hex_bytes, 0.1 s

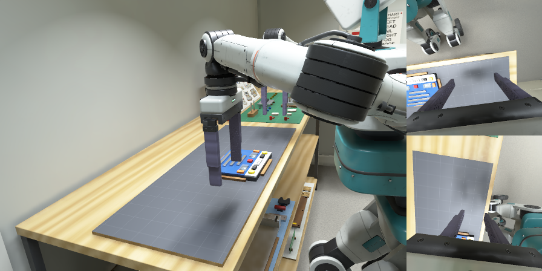R 239 281 1097, -1 100 -1, 91 0 -42, 60. L 30 279 628, 0 100 0, -41 0 -91, 120. Base. Camera 408, -3 31 95, 100 8 0

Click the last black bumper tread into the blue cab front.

80A8027FB80080080088A800800800800800800109800800800
